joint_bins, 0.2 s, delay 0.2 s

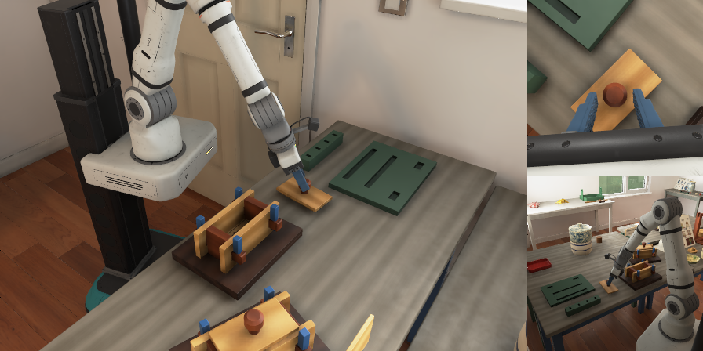R joints 14 17 129 50 22 -86, 522 -53 61, 38 19 -91, 46 -89 0, 46. Torso joints 409. Base. Camera 740 -938 723, -28 76 -58, 94 35 0

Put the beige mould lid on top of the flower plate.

128 130 127 130 127 126 106 128 128 128 128
